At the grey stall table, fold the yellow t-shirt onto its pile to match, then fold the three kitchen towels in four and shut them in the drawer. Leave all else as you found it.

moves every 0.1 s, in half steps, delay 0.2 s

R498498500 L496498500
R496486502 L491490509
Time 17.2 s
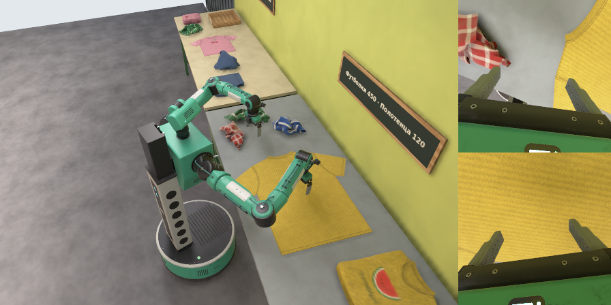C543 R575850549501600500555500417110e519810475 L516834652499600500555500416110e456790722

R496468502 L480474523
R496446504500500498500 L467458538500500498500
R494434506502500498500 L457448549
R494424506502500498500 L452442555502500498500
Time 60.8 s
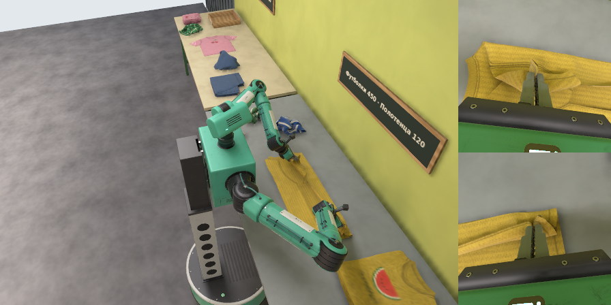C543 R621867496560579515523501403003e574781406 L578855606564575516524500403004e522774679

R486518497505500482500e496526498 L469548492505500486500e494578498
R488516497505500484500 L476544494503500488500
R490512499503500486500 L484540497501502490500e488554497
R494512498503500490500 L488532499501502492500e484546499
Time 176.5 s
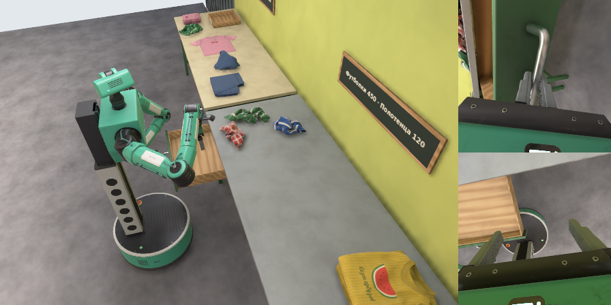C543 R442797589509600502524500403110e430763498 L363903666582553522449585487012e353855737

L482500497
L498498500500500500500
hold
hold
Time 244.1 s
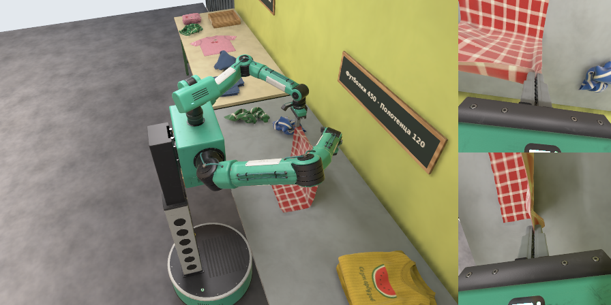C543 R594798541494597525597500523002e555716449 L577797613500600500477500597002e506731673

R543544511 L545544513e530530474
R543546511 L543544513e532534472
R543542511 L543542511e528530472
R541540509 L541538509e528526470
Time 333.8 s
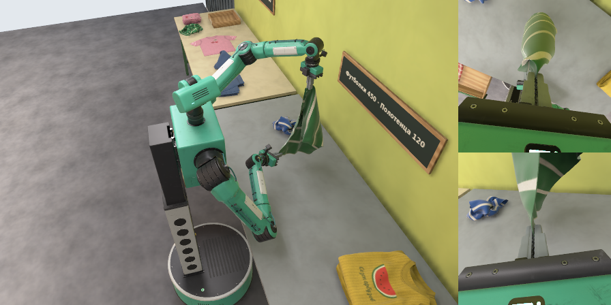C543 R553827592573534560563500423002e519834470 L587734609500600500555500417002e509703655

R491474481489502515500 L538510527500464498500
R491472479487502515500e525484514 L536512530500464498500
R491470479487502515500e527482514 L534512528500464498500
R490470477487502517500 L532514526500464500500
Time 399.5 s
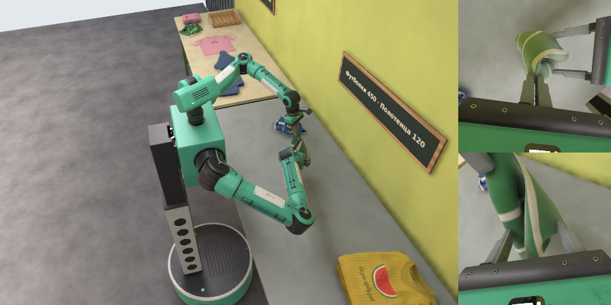C543 R575819584537559571587504452073e553791452 L573800598516598486434500425004e504728675

R498498500500500500482
hold
hold
R498498498500500500490
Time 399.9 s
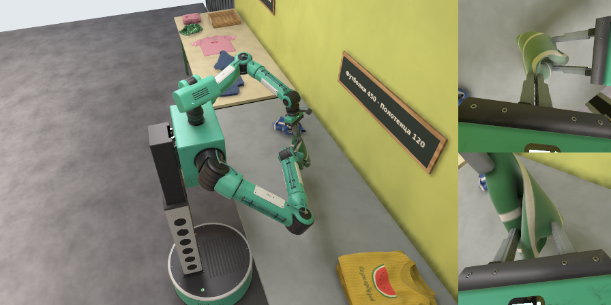C543 R574819584537560571587504452055e553791452 L573800598516598486434500425004e504728675

R498498498500500500490
R498498498500500500491
hold
hold
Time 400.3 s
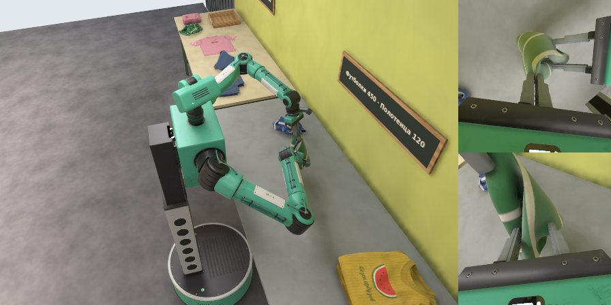C543 R574819584537560571587504452045e553791452 L573800598516598486434500425004e504728675

hold
R498498500500500498490
R498498500500500498490
R496498498500500500493
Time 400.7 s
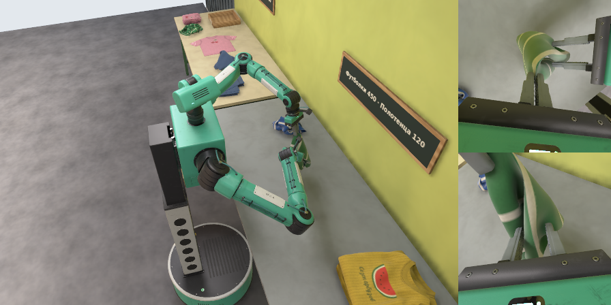C543 R575819584537560571587504452027e553791452 L573800598516598486434500425004e504728675

hold
hold
hold
hold
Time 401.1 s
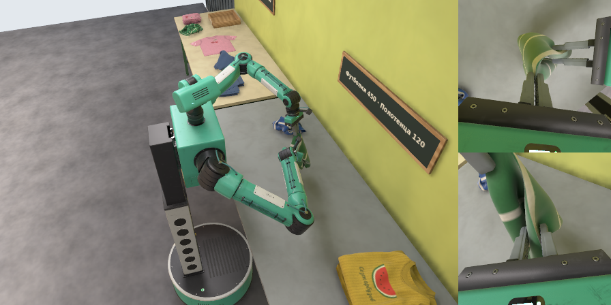C543 R574819584537560571587503452019e553791452 L573800598516598486434500425004e504728675

hold
hold
R498498500
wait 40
R498498498500500500490
R498498498500500500490
R498498500500500500492
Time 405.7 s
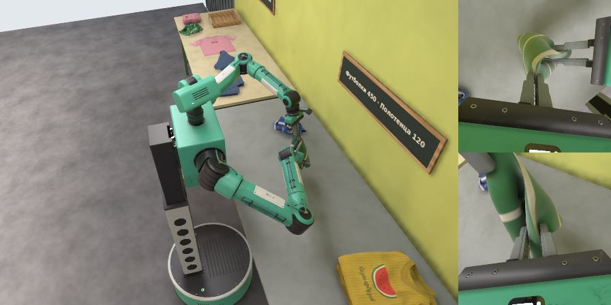C543 R574819584537560571587503452019e553791452 L573800598516598486434500425004e504728675

hold
R498498500500500500495
hold
hold
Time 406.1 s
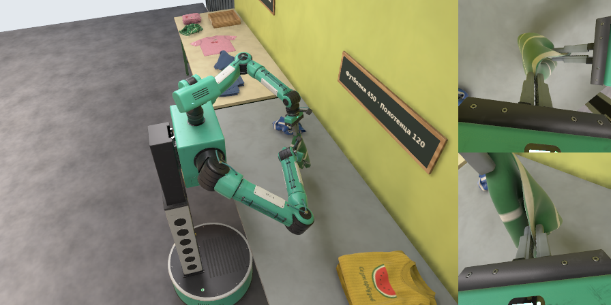C543 R574819584537560571587504452006e553791452 L573800598516598486434500425004e504728675

hold
hold
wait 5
R499498492496494500500 L498498496500504500500
R499496484490490501500 L498498494500508500500
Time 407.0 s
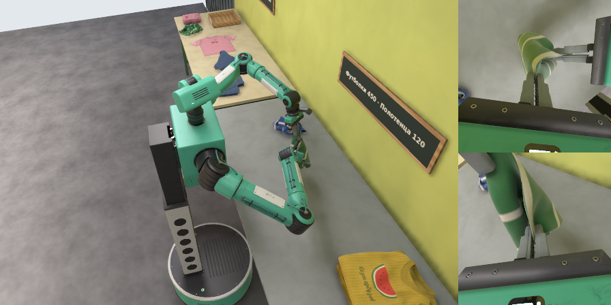C543 R574819584537560571587504452004e553791452 L573800598516598486434500425004e504728675

R501492478484486501500 L497500490502512500500
R500492474482484501500 L495500488502514500500
R504490472480482501500 L495498488502514500500
R502488470478480501500 L497498486502516502500
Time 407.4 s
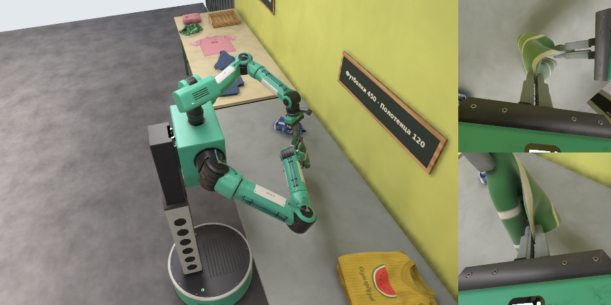C543 R575819581533564569590501457004e555786450 L573800597515598485430500429004e504728674

R502484470476478502500 L497498486502518502500
R502486470476478502500 L495500486502518502500
R504484470476478502500 L495500488502516500500
R502484470476480502500 L495500488502518500500
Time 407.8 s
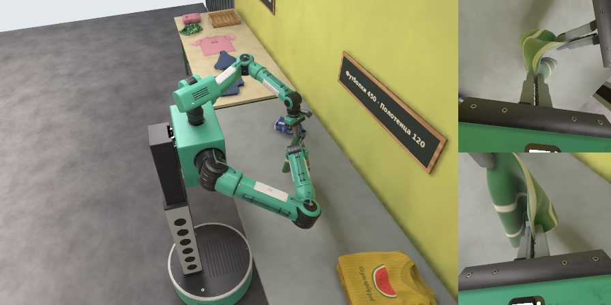C543 R575817575523575562595496470004e558774448 L573800595512598485422500438004e506729673

R502480472476480502500 L495500486502518500500
R502480472476478504500 L495500486502518502500e513502487
R502480474476478504500 L497500486502518502500e513498485
R502480474476480502500 L497498486502518500500
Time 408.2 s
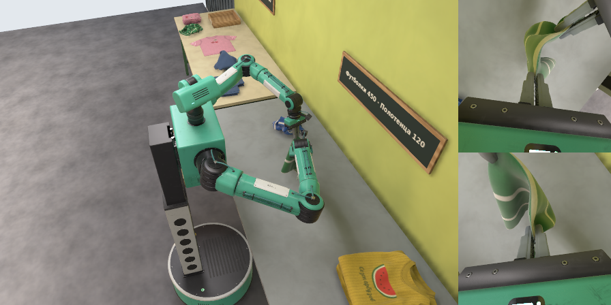C543 R576814569513585552599494485004e560765448 L572800592510598485415501448004e508729671

R500478474476480502500e509464517 L495500488502516500500
R500478476476478502500e509462521 L495500488502516502500
R501478478476478502500 L495500486502518502500
R501478480476480502500 L497500486502518500500
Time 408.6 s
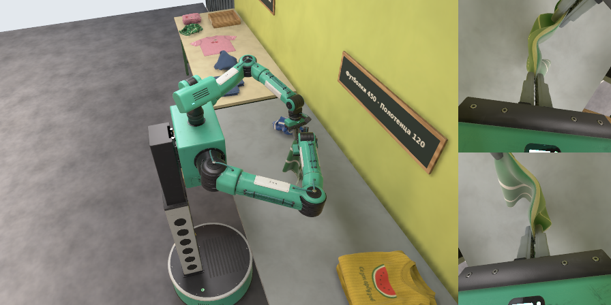C543 R577810564504593538600495501004e562758451 L572801590507599486409501459004e510729669

R501480480478482501500 L497498488502516500500
R501482484482484501500 L497498490502514500500
R499486488486486501500 L495498492500512500500
R499488490490490501500 L496500494500508502500
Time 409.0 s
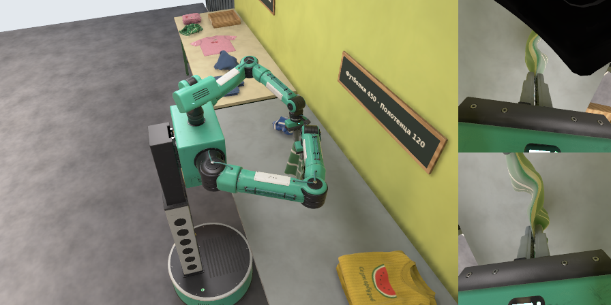C543 R578806559499598522599498516004e564751455 L571801587505599486404501471004e512730667

R498492494494494498500
R498496498 L498498498
hold
hold
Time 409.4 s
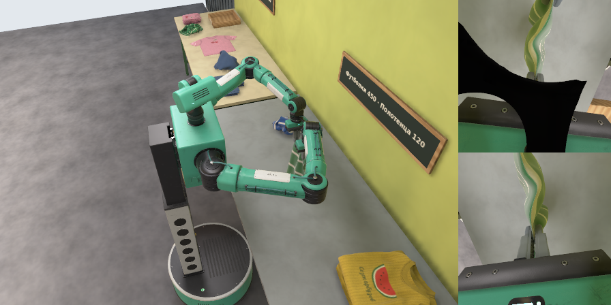C543 R578804557497599514597500523004e564749458 L571801586503599486403500476003e513730666

hold
hold
hold
hold
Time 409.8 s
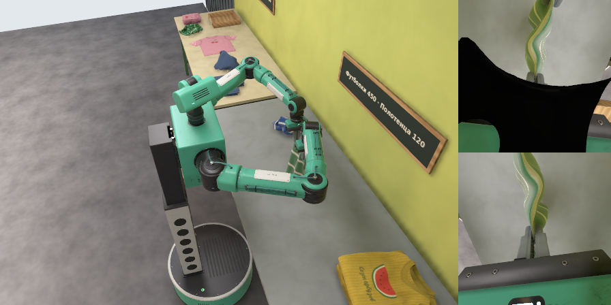C543 R578804558497599514597499524004e564749458 L571801586503599486403500476004e513730666

hold
hold
hold
hold
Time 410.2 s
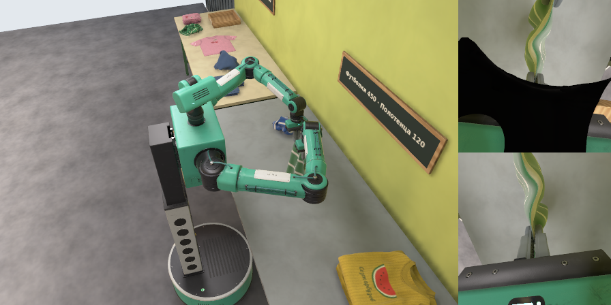C543 R578804558497599514597499524004e564749458 L571801586503599486403500476004e513730666

hold
hold
hold
hold
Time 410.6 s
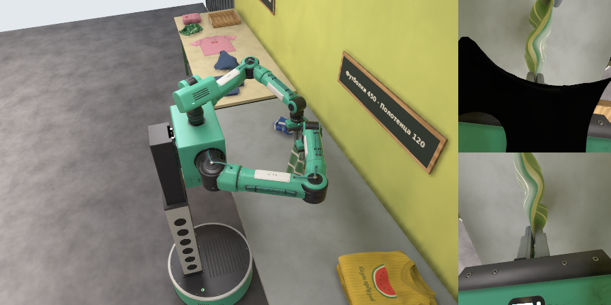C543 R578804558497599514597499524004e564749458 L571801586503599486403500476004e513730666

hold
R489498491500508502500 L497498492502510498500
R481498481498518502500 L499498486502520498500
R474500474498526500500 L501498478502526500500
R472500470500530500500 L500498474500530500500
R468500466500534500500 L500500470502534500500e522504472
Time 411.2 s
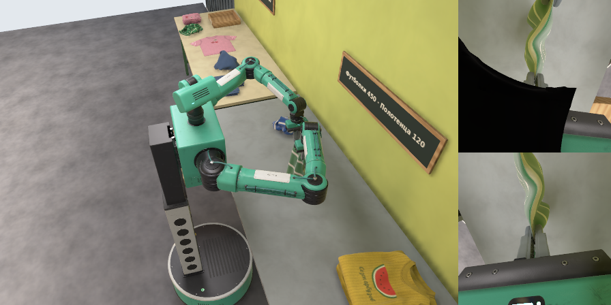C543 R576804556497599514598500518004e564749456 L571801585503599487401501483004e514730665

R464498466500536502500 L502498468502536500500e524500468
R462498467500536500500 L502496466502538500500
R462500469500536500500 L502498464502538500500
R462500471498538500500e492496474 L502500464502538498500
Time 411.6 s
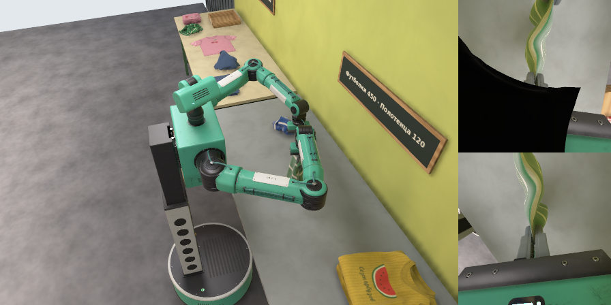C543 R570804550501599514600500494004e562748449 L572801579499599487400500506003e518731660

R464500470498538502500 L501498462500538498500
R464500472500538500500 L499498462500536498500
R464502474500538500500 L499502460502536500500
R464498476498538500500e493492486 L501496458502538500500
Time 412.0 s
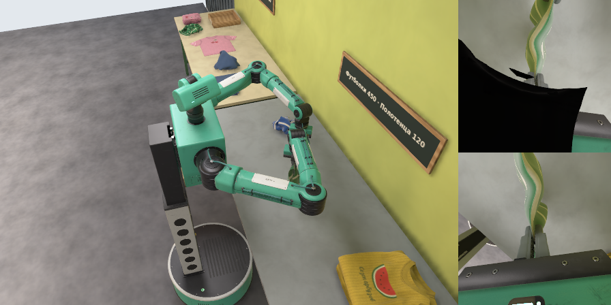C543 R563804543504599513595500468004e559747443 L573801571497599489406501533004e522731654

R464498476498538502500 L499498458502538500500
R464500478500538500500 L497498458502538498500e521508456
R467496480500538500500 L499494456500538498500e521502456
R467500480498538500500 L497498454500538498500e521504454
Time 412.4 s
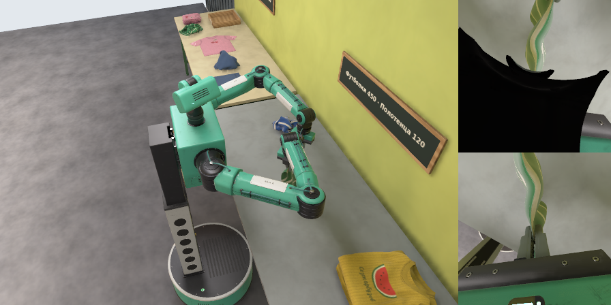C543 R556805538508599511582500443004e558747439 L573801562494599491418500557004e527734646

R469500480498538500500 L495500452500536498500
R469500482500536500500 L495500452502538498500
R471500484500536500500 L495500452502538498500
R471500486498538500500 L493498452502538498500
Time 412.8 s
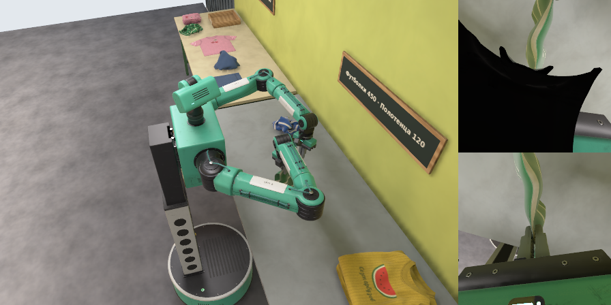C543 R550805533511599509564500423004e557746437 L573801553493600493436500577004e530734637

R471500486498538500500 L491498453500536498500
R473500488500534500500 L491498457500534500500e513504453
R477500490500530500500 L491498460500530500500e509500459
R483498493500524500500 L492496468500524498500
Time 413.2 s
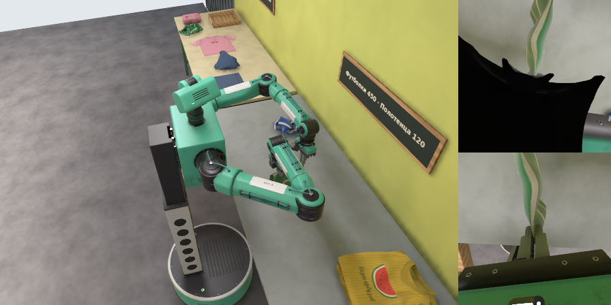C543 R544805530513599506541500409004e557747437 L572801542492600496459500591004e534736627

R488498497500516500500 L493496478500516498500
R492498499500508500500 L495498490500508498500
L498498498500504500500
hold
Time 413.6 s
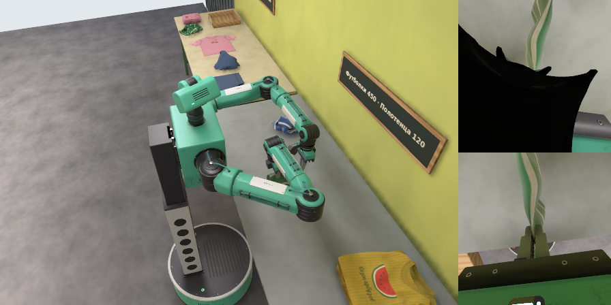C543 R541805528513599504525500403004e557747437 L571801535492600498476500597004e535735620

hold
R498498502500502500500
hold
L496498504
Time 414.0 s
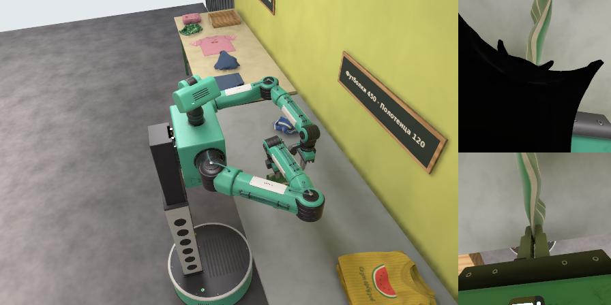C543 R541806528513599504524500403004e556747437 L571801535492600498477500597004e535736620

hold
hold
hold
hold
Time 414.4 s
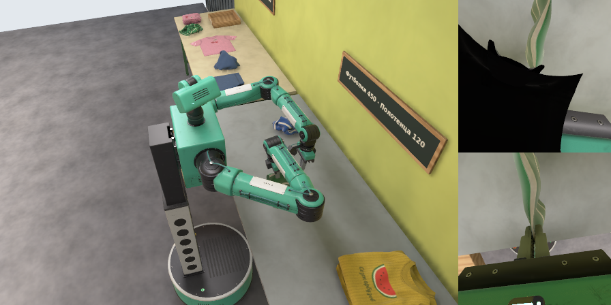C543 R541806528513599504523501403004e556747437 L571801535492600498477500597004e535736620

hold
hold
B499501500
B496505500
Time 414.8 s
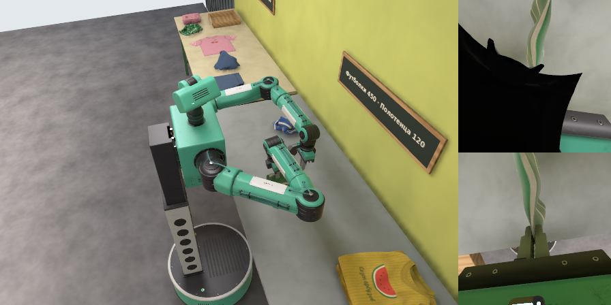C543 R541806528513599504523501403004e557747437 L571801535492600498477500597004e535736620

B492510500
B487515500
B482520500
B478526500
